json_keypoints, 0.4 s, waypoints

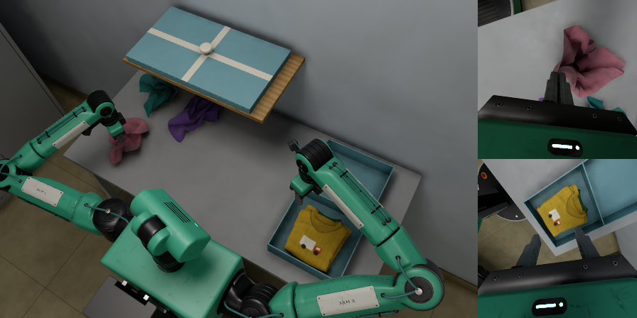R 413 -216 334, -1 0 -100, 94 -33 -1, 60. L 356 517 164, -1 0 -100, 42 91 0, 2. Base. Camera -96 -393 1452, 39 32 -86, 52 -85 -8
{"right": {"points": [413.3, -216.3, 453.6, 374.9, -202.9, 333.8, 450.5, -229.3, 333.4]}, "left": {"points": [357.1, 516.5, 284.0, 361.1, 526.8, 164.0, 351.8, 506.8, 164.0]}, "base": [0.0, 0.0, 0.000]}

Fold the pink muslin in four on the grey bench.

{"right": {"points": [413.7, -215.6, 491.5, 375.3, -202.1, 371.7, 450.9, -228.5, 371.3]}, "left": {"points": [357.2, 516.2, 323.1, 360.8, 525.6, 203.1, 352.4, 507.5, 203.1]}, "base": [0.0, 0.1, 0.000]}
